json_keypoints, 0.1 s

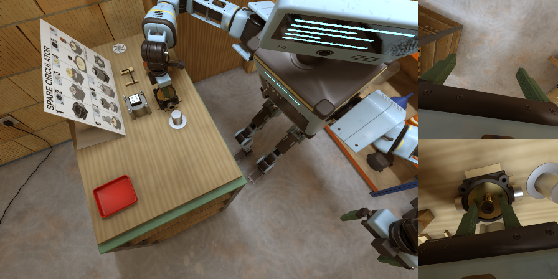R 447 -340 89, -1 0 -100, 17 99 0, 40. L 307 463 231, 0 0 -100, 0 100 0, 110. Base. Camera 646 215 838, -26 -32 -91, -81 59 3
{"right": {"points": [447.7, -340.0, 208.9, 441.6, -369.7, 88.9, 451.9, -310.3, 88.9]}, "left": {"points": [306.6, 463.0, 351.4, 306.8, 528.1, 231.4, 306.8, 398.1, 231.4]}, "base": [0.0, 0.0, 0.000]}

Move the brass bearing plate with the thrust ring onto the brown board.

{"right": {"points": [447.2, -341.1, 201.0, 441.3, -370.5, 81.0, 451.6, -311.1, 81.0]}, "left": {"points": [306.6, 463.0, 351.3, 306.8, 528.1, 231.4, 306.8, 398.1, 231.3]}, "base": [-0.1, -0.1, 0.000]}
